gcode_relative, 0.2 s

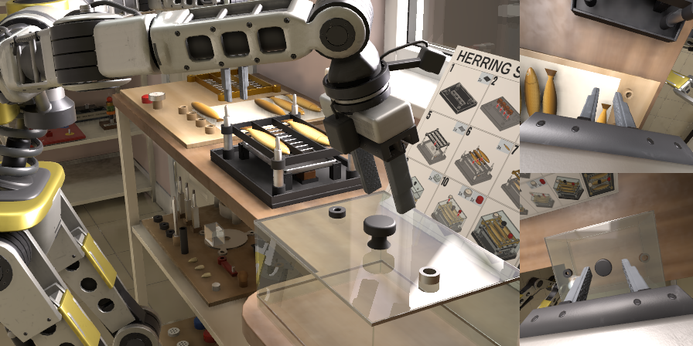R 536 -538 203, 28 12 -95, 39 -92 0, 55. L 375 289 93, 2 -5 -100, -92 -40 0, 26. Base. Camera 365 -1313 539, 3 93 -37, 100 -5 -3

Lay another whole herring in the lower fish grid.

T2 G91 G1 X-21.3 Y32.3 Z-9.4 A-1.4 B-0.9 C0.1 S26.5
